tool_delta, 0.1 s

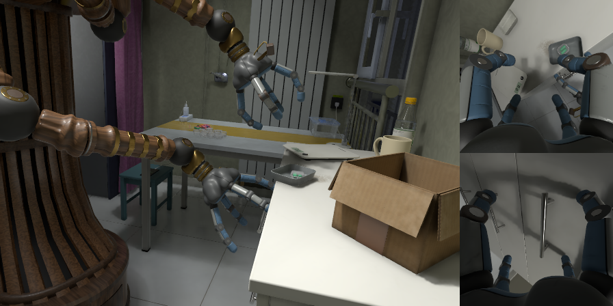R 99 408 819, 79 58 -19, 23 -58 -78, 195, tips 0 -110 179, 109 0 179, 0 110 179, -109 0 179. L 145 111 891, 63 77 -12, -19 0 -98, 119, tips 0 70 179, 69 0 179, 0 -69 179, -70 0 179. Camera 1078, 2 26 96, 100 -7 0

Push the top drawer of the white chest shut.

R502503504502499499500t500500500i506504498m506500500r500500500 L500500501500500500501t500500500i500500500m500500500r500500500
